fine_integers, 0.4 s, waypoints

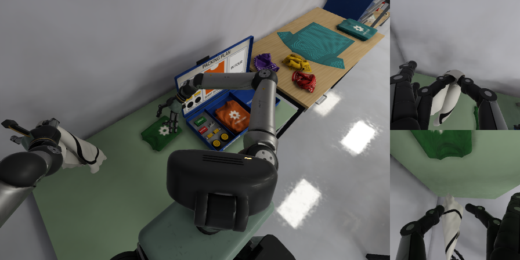R 581 -177 258, 13 75 -65, -99 5 -14, 39, tips 0 -30 145, 23 101 130, 0 28 147, -23 101 131. L 621 234 539, 91 1 -41, 10 -98 17, 0, tips 0 10 145, 23 -78 145, 0 -7 146, -23 -78 145. Base. Camera 54 59 1053, 38 -36 -85, -65 -76 3
58150,-17685,25819,-16792,16537,6208,3947,0,-2962,14481,2303,10133,13039,0,2754,14673,-2303,10085,13080,62141,23423,53921,25506,2680,16436,0,0,988,14475,2303,-7798,14512,0,-688,14576,-2303,-7789,14479,0,0,0

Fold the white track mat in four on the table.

58922,-18139,25863,-16417,16220,6568,3956,0,-2957,14490,2303,10317,12862,0,2791,14680,-2303,10306,12932,61542,22181,57442,25113,2408,17129,0,0,281,14167,2303,-7785,14522,0,244,14156,-2303,-7798,14472,4,0,-1
